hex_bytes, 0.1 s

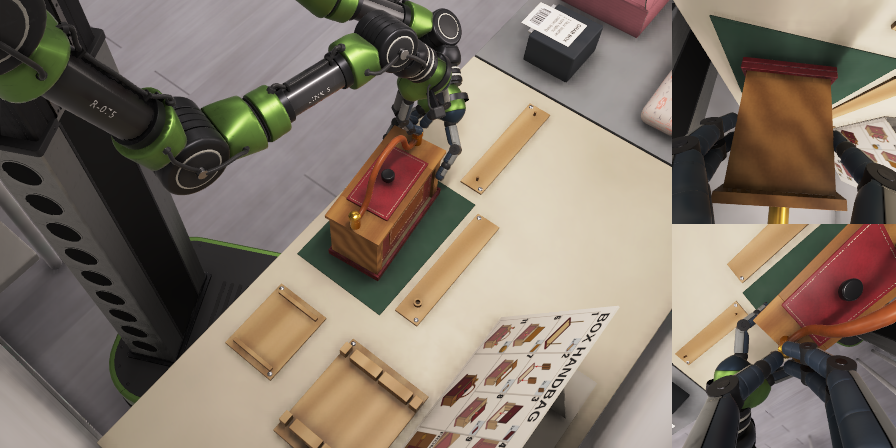R 104 1056 818, -1 100 -1, -95 -1 -32, 0, tips 0 -9 145, 12 7 145, -12 6 145. L 101 1168 818, -45 59 -68, 84 0 -55, 95, tips 0 57 145, 12 -56 147, -12 -56 147. Base. Camera 2039, -4 86 50, 100 4 0

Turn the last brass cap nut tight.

80A80480C7EF801A05FFF8008008008008008008008008008008008008008008005D380080080080080080080080C801800800800
